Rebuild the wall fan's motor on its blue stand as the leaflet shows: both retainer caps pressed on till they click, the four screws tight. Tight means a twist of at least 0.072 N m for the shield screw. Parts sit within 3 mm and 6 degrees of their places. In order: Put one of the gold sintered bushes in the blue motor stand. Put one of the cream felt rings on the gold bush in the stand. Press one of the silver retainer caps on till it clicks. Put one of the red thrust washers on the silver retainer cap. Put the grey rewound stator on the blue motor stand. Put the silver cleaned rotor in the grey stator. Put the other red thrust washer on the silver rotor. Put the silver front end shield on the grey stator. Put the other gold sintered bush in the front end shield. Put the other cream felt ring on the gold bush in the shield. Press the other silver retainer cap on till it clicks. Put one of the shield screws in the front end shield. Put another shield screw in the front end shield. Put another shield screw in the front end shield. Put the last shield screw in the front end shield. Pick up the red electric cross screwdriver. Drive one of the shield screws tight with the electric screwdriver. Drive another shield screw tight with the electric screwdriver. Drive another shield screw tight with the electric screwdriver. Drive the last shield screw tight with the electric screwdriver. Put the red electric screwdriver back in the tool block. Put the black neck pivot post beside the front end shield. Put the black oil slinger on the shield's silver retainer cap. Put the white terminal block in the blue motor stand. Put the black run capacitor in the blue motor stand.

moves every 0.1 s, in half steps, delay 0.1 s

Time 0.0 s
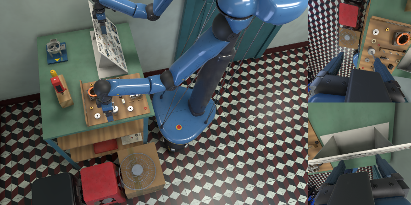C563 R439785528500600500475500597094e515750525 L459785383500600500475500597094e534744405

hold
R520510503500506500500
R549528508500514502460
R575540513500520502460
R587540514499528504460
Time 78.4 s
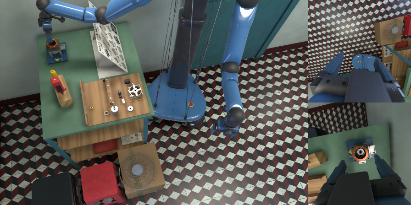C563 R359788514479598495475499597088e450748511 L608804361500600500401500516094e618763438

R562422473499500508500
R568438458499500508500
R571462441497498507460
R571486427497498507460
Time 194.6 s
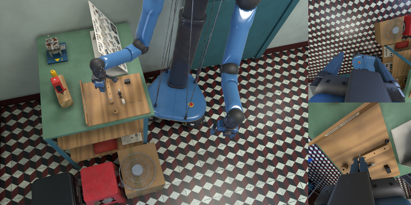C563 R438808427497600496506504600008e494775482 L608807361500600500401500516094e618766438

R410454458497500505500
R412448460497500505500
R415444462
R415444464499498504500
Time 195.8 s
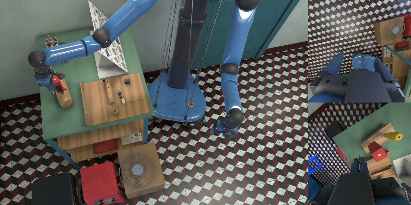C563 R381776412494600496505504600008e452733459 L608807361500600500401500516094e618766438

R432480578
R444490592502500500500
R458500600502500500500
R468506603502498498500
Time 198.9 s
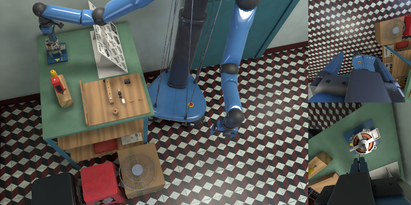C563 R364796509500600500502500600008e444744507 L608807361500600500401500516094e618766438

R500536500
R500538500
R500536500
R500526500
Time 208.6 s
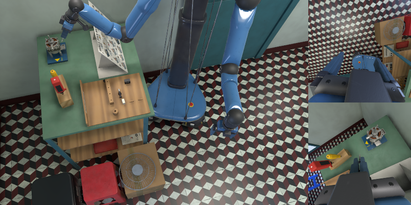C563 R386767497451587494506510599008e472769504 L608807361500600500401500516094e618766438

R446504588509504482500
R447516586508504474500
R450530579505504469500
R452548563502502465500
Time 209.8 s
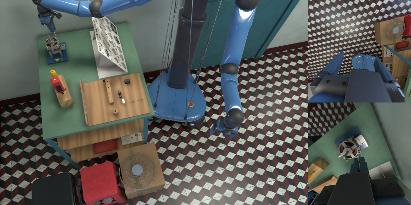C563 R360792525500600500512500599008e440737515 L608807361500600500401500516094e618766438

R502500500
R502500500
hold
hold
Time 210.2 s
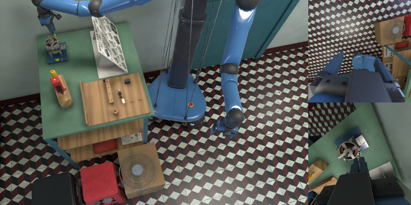C563 R360793525500600500512500599008e440736515 L608807361500600500401500516094e618766438

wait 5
R502508500
R502516500
R502518500
R500518500
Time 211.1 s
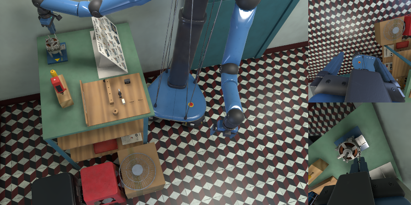C563 R360795525500600500512500599008e440737515 L608807361500600500401500516094e618766438

R500526500
R500534500
R500538500
R500538500
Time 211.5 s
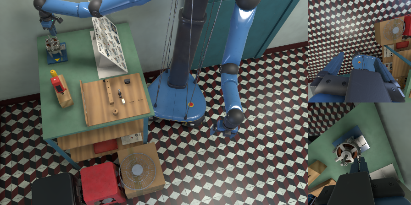C563 R360800525500600500512500599008e440736515 L608807361500600500401500516094e618766438

R500526500
R500512500
R500504500
hold
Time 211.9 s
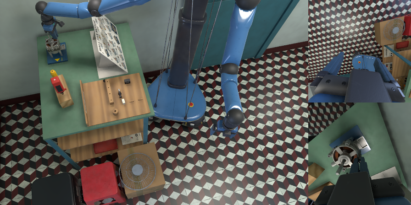C563 R360807525500600500512500599008e439735515 L608807361500600500401500516094e618766438

hold
hold
R500500500500500500510
hold
hold
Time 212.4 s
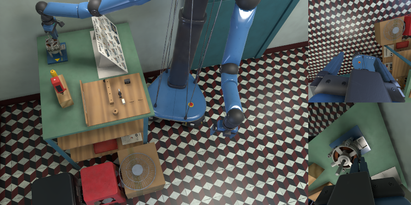C563 R360807525500600500512500599008e439735515 L608807361500600500401500516094e618766438

hold
hold
hold
hold
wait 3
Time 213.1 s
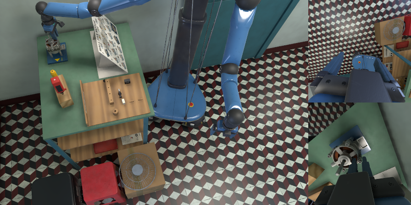C563 R360807524500600500512500599018e439735515 L608807361500600500401500516094e618766438

R500492500
R500482500
R502480502
hold
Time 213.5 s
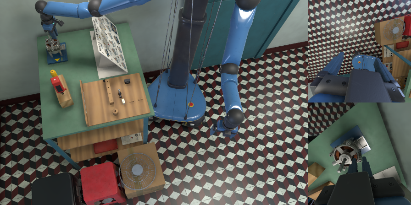C563 R360804525500600500512500599018e439736515 L608807361500600500401500516094e618766438

hold
hold
hold
R500496500 L500496500
R500484500e500484500 L500484500e500484500
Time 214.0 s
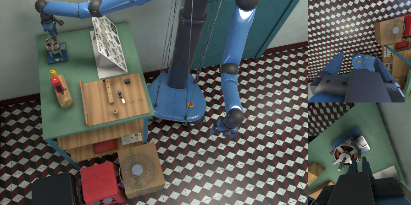C563 R360804525500600500512500599018e440736515 L608807361500600500401500516094e618766438

R500468500e500466500 L500468500e500466500
R500454500e500458500 L502454500e500458500
R500448500e502462500 L502450502e500458498
R500452500e502462500 L500452500e500460498
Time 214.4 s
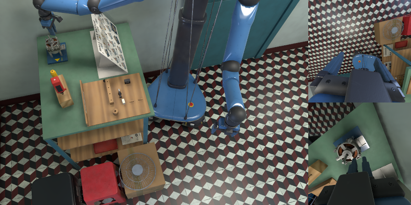C563 R360796525500600500512500599018e440730515 L608799361500600500401500516094e618760438

R502462500e500462500 L500460500e500460500
R500462500e500460500 L500462500e500460500
R500460500e500460500 L500462500e500460500
R500462500e500460500 L500462500e500460500
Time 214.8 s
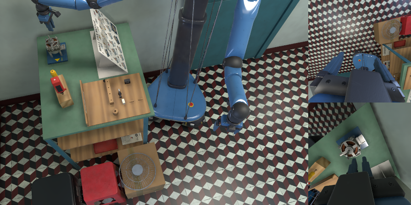C563 R360786525500600500512500599018e440722515 L608790361500600500401500516094e618751438

R502472502e500460500 L500470502e500462502
R500486502e500472500 Le501476504
R500496500
hold
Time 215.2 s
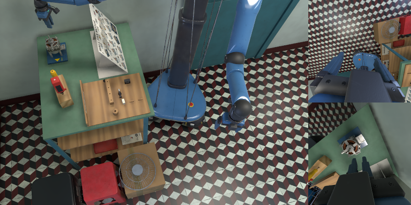C563 R360782525500600500512500599018e439714515 L608785361500600500401500516094e618744438

hold
hold
R517500467500498502500
R533502430501496504500
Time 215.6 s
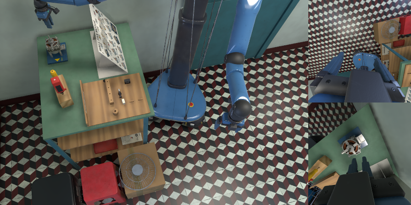C563 R361781522499600500512500599018e441718513 L608785361500600500401500516094e618744438

R542504410501490508500
R541502404502486512540 L502500498
R543504404500482512540
R543504404500480512540
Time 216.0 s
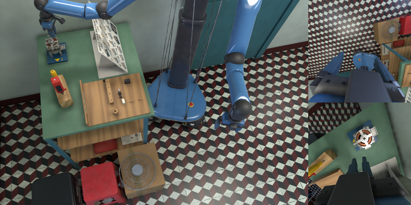C563 R369782504492600501504500600018e451731506 L608785361500600500401500516094e618744438

R541504404498478514540
R539504404499478516540
R539502404497478517540
R540502402497478517500
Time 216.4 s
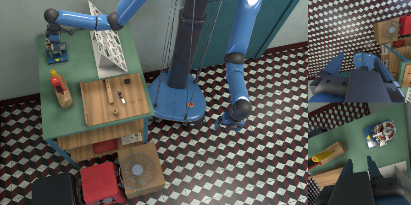C563 R379783480479598497485500599058e468744496 L608785361500600500401500516094e618744438

R540502402496478515500
R540502402496478515500
R540502402494478515500
R540504402494480513500
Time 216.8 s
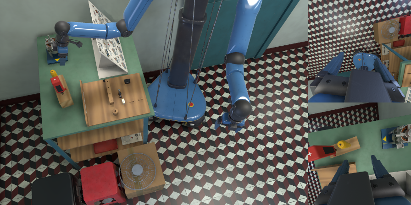C563 R388783458468594490469499595071e479749491 L608785361500600500401500516094e618744438

R541504404494482511500
R539502406496486511500
R534502423497492507500
R525500443498496502500
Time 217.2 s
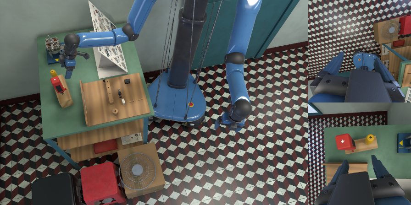C563 R397784438463591484459499591071e485751486 L608785361500600500401500516094e618744438

R513500471
hold
R500500500
hold
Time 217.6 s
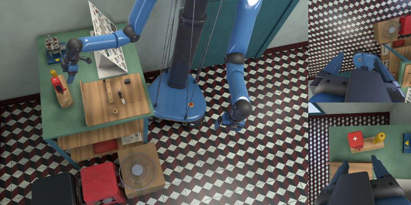C563 R398784434463591484459499591071e486751485 L608785361500600500401500516094e618744438

hold
hold
hold
hold
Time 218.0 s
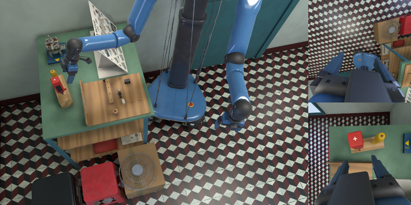C563 R398784434463591484459499591071e486751485 L608785361500600500401500516094e618744438

hold
R476514490495500509500
R450530480491500520500
R441536475489502522500
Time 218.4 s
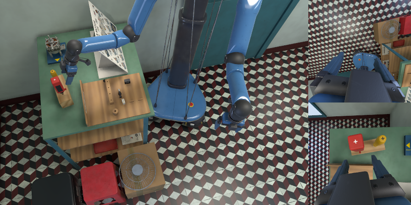C563 R393788432457588481459500591071e485751485 L608785361500600500401500516094e618744438

R445534475489502522500
R456532479492500515500
R467528485
R470524489
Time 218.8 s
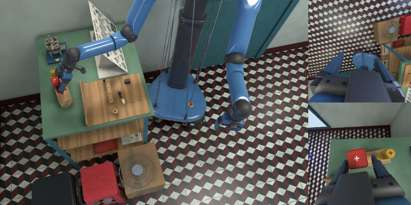C563 R383795427448582477459500591071e482749483 L608785361500600500401500516094e618744438

R474524490
R485514494
R496504499
hold
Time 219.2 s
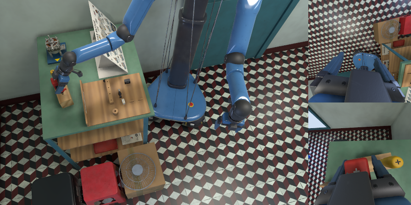C563 R379798426448582477459500591071e478747481 L608785361500600500401500516094e618744438

R500498500500500500460
R500500500500500500460
R500500502500500500460
hold
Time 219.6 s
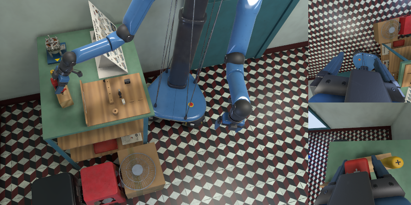C563 R379798425448582477459500591071e478747481 L608785361500600500401500516094e618744438

R500500500500500500460
R500500500500500500460
R500500500500500500490
R500500500500500500490
R500500500500500500490
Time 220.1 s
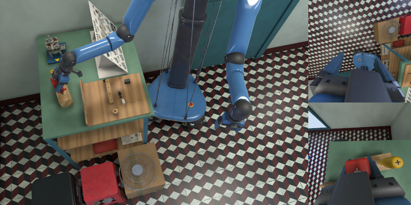C563 R379798426448582477459500591046e478747481 L608785361500600500401500516094e618744438

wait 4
R500462500
R500426500
R500408500
R500410502
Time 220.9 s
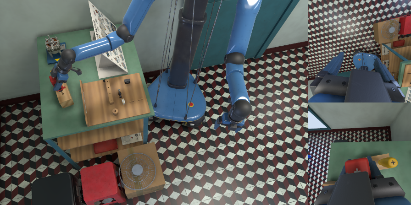C563 R379789426448582477459500591046e478747481 L608785361500600500401500516094e618744438

R500442500
R500478500
hold
R498496500
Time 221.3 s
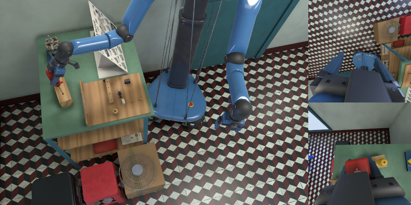C563 R380780426448582477459500591046e477746480 L608785361500600500401500516094e618744438

hold
hold
R502494502
R502492502
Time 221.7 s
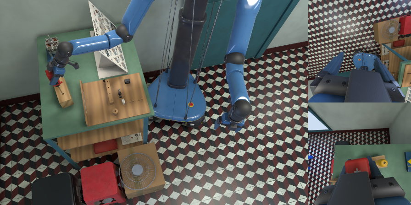C563 R379780426448582477459500591046e477746480 L608785361500600500401500516094e618744438

hold
hold
hold
R471470507500504500500
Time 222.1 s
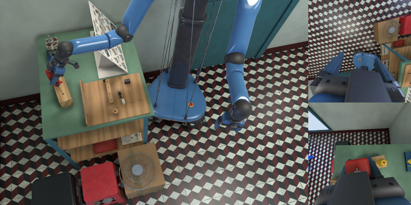C563 R379779426448582477459500591046e477746480 L608785361500600500401500516094e618744438

R440440518500508500500
R426430533500512500500
R426438545500514500500
R430446564500516500500
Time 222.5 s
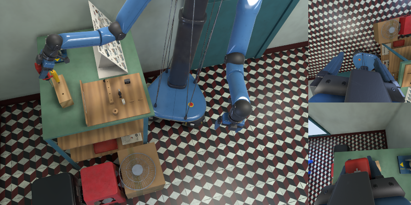C563 R366768431446582480466500594046e468740478 L608785361500600500401500516094e618744438

R439458583500518500500
R457472596500518500500
R473482606500518502500
R488494611500518502500
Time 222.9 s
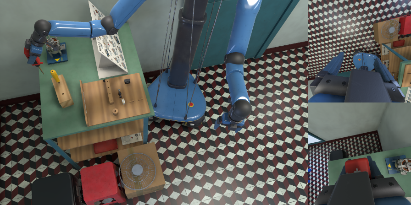C563 R354760452444582489480500598046e459735485 L608785361500600500401500516094e618744438

R498502612500518500500
R507504612500518500500
R513506611500518500500
R516510611500518500500
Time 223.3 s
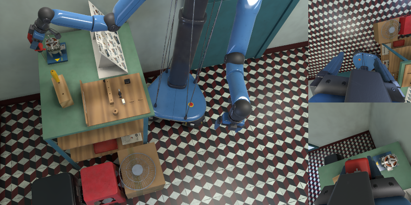C563 R354762477443582496493500600046e462740494 L608785361500600500401500516094e618744438

R518510609500516500500
R520510608500514500500
R520512606500512500500
R517510588500508500500
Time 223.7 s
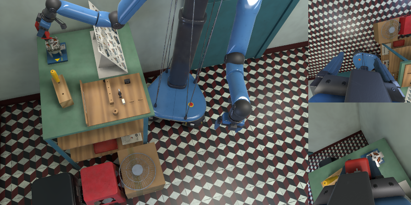C563 R358765501443582502504501600046e467744503 L608785361500600500401500516094e618744438

R513506563
R507502531502502500500
hold
R502496500
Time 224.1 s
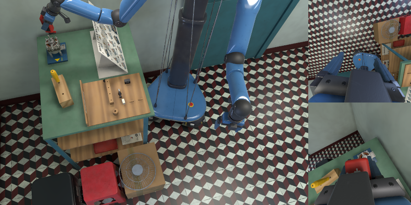C563 R360766510443582504506500600046e469745506 L608785361500600500401500516094e618744438

hold
hold
hold
hold
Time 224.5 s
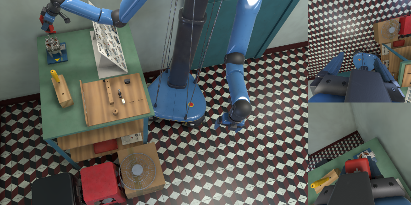C563 R360766510443582504506500600046e469745506 L608785361500600500401500516094e618744438

hold
hold
R502504498
R504512497
R504516499
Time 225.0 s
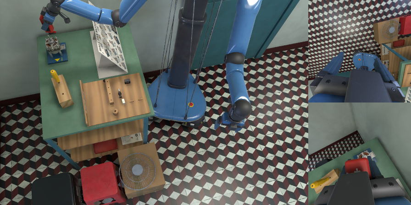C563 R360767510443582504506500600046e469745506 L608785361500600500401500516094e618744438

R502516500
R502510500498498498500
R502512500
hold
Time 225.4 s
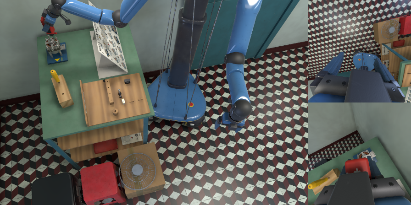C563 R360769510442582503505500600046e470746506 L608785361500600500401500516094e618744438

hold
hold
hold
hold
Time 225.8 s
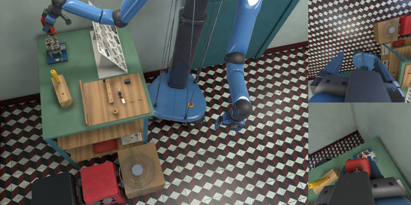C563 R360769510443582503505500600046e470746506 L608785361500600500401500516094e618744438

R500512500
hold
hold
R502514498
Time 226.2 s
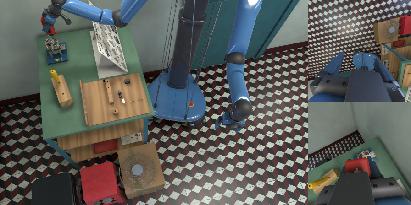C563 R360769510443582503505500600046e470746506 L608785361500600500401500516094e618744438

hold
hold
hold
hold
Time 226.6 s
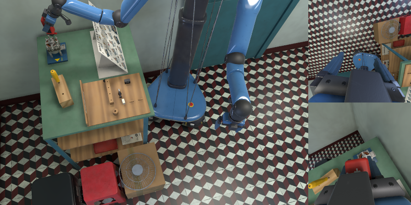C563 R360769510442582503505500600046e470746506 L608785361500600500401500516094e618744438

hold
hold
hold
hold
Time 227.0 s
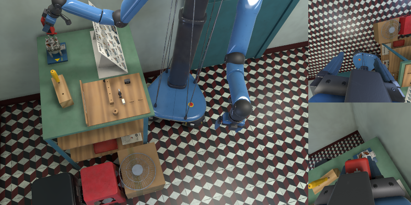C563 R360769510442582503505500600046e470746506 L608785361500600500401500516094e618744438

hold
hold
hold
hold
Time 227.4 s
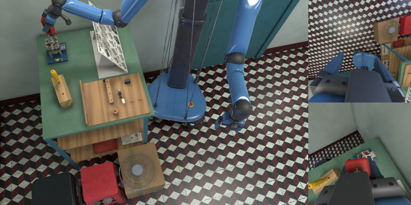C563 R360769510442582503505500600046e470746506 L608785361500600500401500516094e618744438

R500512498
hold
hold
R502512500
